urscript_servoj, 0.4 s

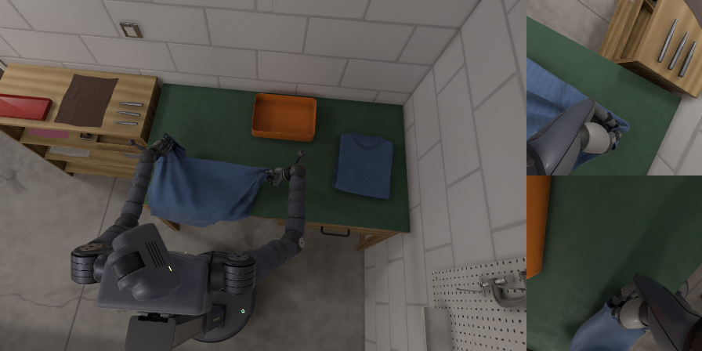R joints 26 34 -16 66 70 -79 103, 573 -290 925, 29 89 -34, -10 -32 -94, 0, tips 10 49 121, 22 48 125, 3 52 128, -13 47 122, -27 49 110. L joints 28 8 -9 67 11 -51 153, 717 223 935, 90 -36 -23, 9 -38 92, 0, tips 17 -46 123, 22 -56 127, 4 -46 125, -13 -47 121, -27 -49 110. Torso joints 850. Base. Camera -7 -304 2361, 36 2 -93, 7 -100 0
servoj([0.4578, 0.5993, -0.2740, 1.1573, 1.2149, -1.3834, 1.8009]) # right
rq_move(255) # right
set_thumb([0.010, 0.049, 0.121]) # right
set_index([0.022, 0.048, 0.125]) # right
set_middle([0.003, 0.052, 0.128]) # right
set_ring([-0.013, 0.047, 0.122]) # right
set_little([-0.027, 0.049, 0.110]) # right
servoj([0.4854, 0.1356, -0.1654, 1.1649, 0.1862, -0.8988, 2.6688]) # left
rq_move(255) # left
set_thumb([0.017, -0.046, 0.123]) # left
set_index([0.022, -0.056, 0.127]) # left
set_middle([0.004, -0.046, 0.125]) # left
set_ring([-0.013, -0.047, 0.121]) # left
set_little([-0.027, -0.049, 0.110]) # left
set_torso([0.850])
set_base([0.000, 0.000, 0.0000])

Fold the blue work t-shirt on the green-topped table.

servoj([0.4499, 0.6039, -0.2709, 1.1723, 1.2167, -1.3843, 1.8058]) # right
rq_move(254) # right
set_thumb([0.021, 0.083, 0.099]) # right
set_index([0.017, 0.023, 0.111]) # right
set_middle([0.006, 0.034, 0.118]) # right
servoj([0.4787, 0.1373, -0.1645, 1.1799, 0.1853, -0.9037, 2.6708]) # left
set_thumb([0.022, -0.083, 0.097]) # left
set_index([0.018, -0.023, 0.111]) # left
set_middle([0.006, -0.034, 0.117]) # left
set_base([0.091, 0.000, -0.0001])
